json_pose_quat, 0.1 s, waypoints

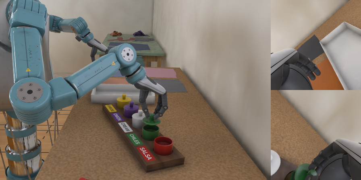R 386 -442 109, 0 0 -100, 94 -33 0, 10, tips 16 32 124, 21 57 126, 4 57 125. L 413 145 142, 0 0 -100, -96 29 0, 36, tips 15 -22 124, 21 -72 125, 4 -72 125. Base. Camera -26 -1120 458, 43 84 -32, 89 -45 3
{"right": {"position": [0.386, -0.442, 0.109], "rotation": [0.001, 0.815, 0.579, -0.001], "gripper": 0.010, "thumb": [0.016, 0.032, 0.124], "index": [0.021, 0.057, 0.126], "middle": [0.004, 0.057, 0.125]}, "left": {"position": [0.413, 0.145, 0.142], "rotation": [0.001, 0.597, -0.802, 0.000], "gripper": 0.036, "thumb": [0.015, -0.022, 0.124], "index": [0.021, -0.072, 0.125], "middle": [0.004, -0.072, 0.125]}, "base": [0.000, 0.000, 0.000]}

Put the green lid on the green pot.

{"right": {"position": [0.386, -0.442, 0.105], "gripper": 0.000, "thumb": [0.017, 0.042, 0.121], "index": [0.020, 0.051, 0.123], "middle": [0.005, 0.054, 0.124]}, "left": {"position": [0.412, 0.145, 0.142], "gripper": 0.035, "middle": [0.004, -0.071, 0.125]}, "base": [0.000, 0.000, 0.001]}
